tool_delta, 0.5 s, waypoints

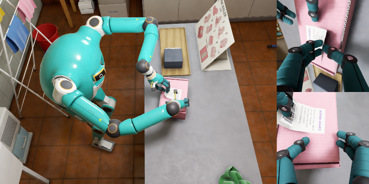R 137 1283 755, 23 76 61, 97 -19 -12, 60, tips 0 -39 146, 12 38 147, -12 38 147. L 67 1266 830, 52 85 -9, -83 53 16, 0, tips 0 7 145, 12 -7 146, -12 -7 147. Base. Camera 1386, -6 84 54, 100 7 0

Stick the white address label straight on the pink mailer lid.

R495499506499499499504t500495501i500500500m500501500 L500479488500500500500t500496498i500501499m500505498 B500500500
